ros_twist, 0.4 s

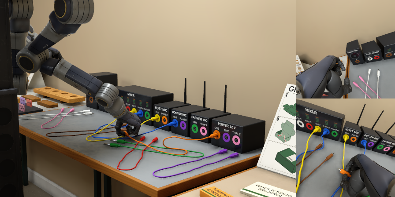R 357 -112 5, 8 33 -94, 98 -21 0, 1, tips 18 35 106, 19 57 108, 6 43 71, -10 40 63, -21 39 57. L 356 420 212, 21 -14 -97, -92 -36 -15, 12, tips 17 -28 106, 17 -66 108, 6 -43 74, -10 -40 66, -21 -39 60. Base. Camera -682 -1476 504, 63 75 -20, 76 -64 0

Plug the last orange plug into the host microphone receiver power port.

right_twist: {linear: {x: -0.002, y: 0.000, z: 0.053}, angular: {x: 0.00, y: 0.00, z: 0.00}}
right_gripper: {position: 0.001}
right_thumb: {thumb_x: -0.005, thumb_y: -0.029, thumb_z: 0.025}
right_index: {index_x: -0.004, index_y: 0.024, index_z: 0.023}
right_middle: {middle_x: 0.000, middle_y: 0.000, middle_z: -0.013}
right_ring: {ring_x: 0.000, ring_y: 0.000, ring_z: -0.007}
right_little: {little_x: 0.000, little_y: 0.001, little_z: -0.008}
left_twist: {linear: {x: 0.000, y: 0.000, z: 0.000}, angular: {x: 0.00, y: 0.00, z: 0.00}}
left_gripper: {position: 0.012}
left_thumb: {thumb_x: 0.000, thumb_y: 0.000, thumb_z: 0.000}
left_index: {index_x: 0.000, index_y: 0.000, index_z: 0.000}
left_middle: {middle_x: 0.000, middle_y: 0.000, middle_z: 0.000}
left_ring: {ring_x: 0.000, ring_y: 0.000, ring_z: 0.000}
left_little: {little_x: 0.000, little_y: 0.000, little_z: 0.000}
cmd_vel: {linear: {x: 0.000, y: 0.000}, angular: {z: 0.000}}
